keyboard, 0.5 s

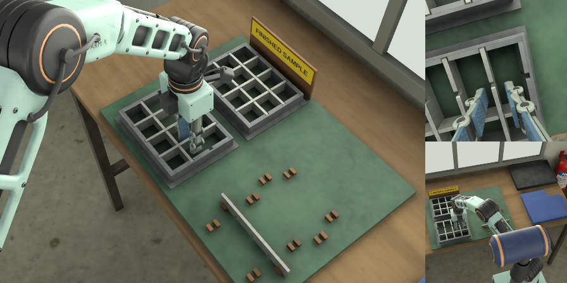R -50 862 608, 0 100 -1, 60 0 -80, 30. Base. Camera 905, 0 82 57, 100 0 0

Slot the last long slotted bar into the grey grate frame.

> d8 r44 s12 q8
